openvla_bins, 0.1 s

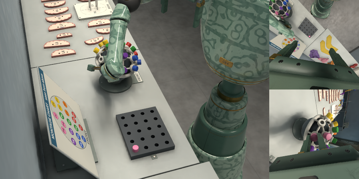R -111 -100 1513, -13 -11 98, -18 -97 -14, 23. L 138 -226 1039, -2 73 69, 74 47 -48, 110. Base. Camera 1959, 2 -73 -69

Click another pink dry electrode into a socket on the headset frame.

129 127 133 128 128 128 29 128 128 128 128 128 128 255 128 128 128
